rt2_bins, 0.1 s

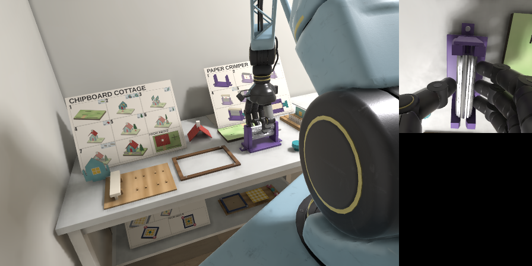R 549 -476 88, 0 -1 -100, 92 -40 0, 25, tips 0 -25 175, 30 23 178, 0 23 178, -30 23 178. Camera 26 262 513, 70 -56 -44, -66 -74 -10

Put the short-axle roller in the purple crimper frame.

0 128 128 128 128 128 128 210 128 127 129 128 129 129 128 129 129 128 129 129
